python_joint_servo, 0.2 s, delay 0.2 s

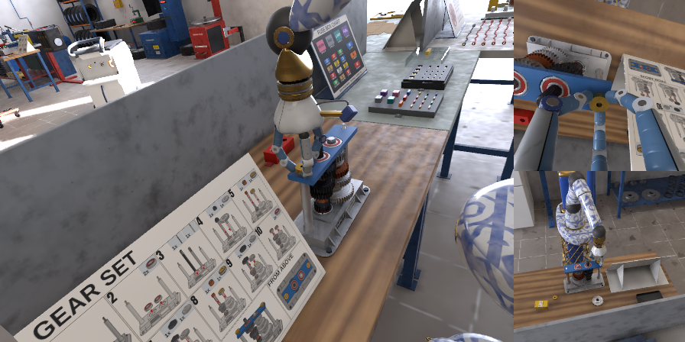R joints -3 25 10 103 -5 52 -56, 503 88 213, 0 0 -100, 32 95 0, 23, tips 0 -19 145, 16 9 146, -18 11 146. Torso joints 583. Base. Camera 231 540 555, 55 -63 -54, -81 -56 -17
arm.servo_j([-0.061, 0.434, 0.168, 1.803, -0.087, 0.910, -0.981])
arm.gripper.move(0.023)
arm.move_thumb(0.000, -0.019, 0.145)
arm.move_index(0.016, 0.009, 0.146)
arm.move_middle(-0.018, 0.011, 0.146)
torso.move(0.583)
base.move(0.000, 0.000, 0.000)

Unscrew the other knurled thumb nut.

arm.servo_j([0.101, 0.456, 0.370, 1.799, -0.204, 0.926, -1.823])
arm.gripper.move(0.008)
arm.move_thumb(0.000, -0.007, 0.140)
arm.move_index(-0.004, -0.003, 0.134)
arm.move_middle(-0.002, 0.000, 0.137)
